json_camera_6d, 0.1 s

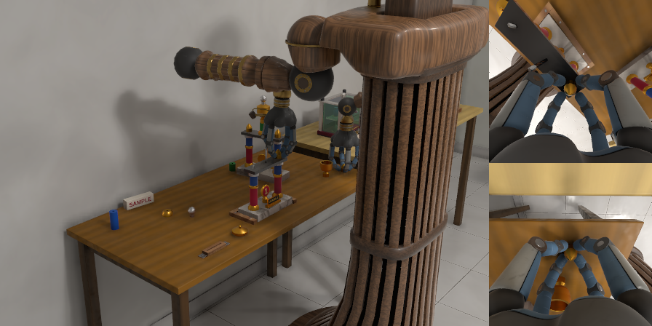R 448 19 2666, 1 93 36, 7 36 -93, 24, tips 0 -21 179, 21 0 179, 0 23 179, -22 1 178. L 129 -43 2281, -5 96 29, -80 -21 56, 35, tips 0 28 178, 27 0 179, 1 -27 179, -28 0 178. Base. Camera 1713, -1 -93 -36
{"right": {"position": [0.448, 0.019, 2.666], "rotation": [0.997, -0.032, 0.063, 0.070, 0.357, -0.931], "gripper": 0.024, "thumb": [0.000, -0.021, 0.179], "index": [0.021, 0.000, 0.179], "middle": [0.000, 0.023, 0.179], "ring": [-0.022, 0.001, 0.178]}, "left": {"position": [0.129, -0.043, 2.281], "rotation": [-0.593, 0.201, -0.780, -0.804, -0.213, 0.556], "gripper": 0.035, "thumb": [0.000, 0.028, 0.178], "index": [0.027, 0.000, 0.179], "middle": [0.001, -0.027, 0.179], "ring": [-0.028, 0.000, 0.178]}, "base": [0.000, 0.000, 0.000]}

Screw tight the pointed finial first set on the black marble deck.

{"right": {"position": [0.448, 0.019, 2.666], "rotation": [0.998, -0.032, 0.063, 0.070, 0.357, -0.932], "gripper": 0.009, "thumb": [0.000, -0.017, 0.177], "index": [0.017, 0.000, 0.177], "middle": [0.000, 0.017, 0.176], "ring": [-0.018, 0.000, 0.177]}, "left": {"position": [0.130, -0.042, 2.280], "rotation": [-0.217, 0.269, -0.938, -0.975, -0.114, 0.193], "gripper": 0.035, "thumb": [0.000, 0.027, 0.179], "index": [0.028, -0.001, 0.179], "middle": [0.000, -0.027, 0.179], "ring": [-0.028, 0.000, 0.178]}, "base": [0.000, 0.000, 0.000]}
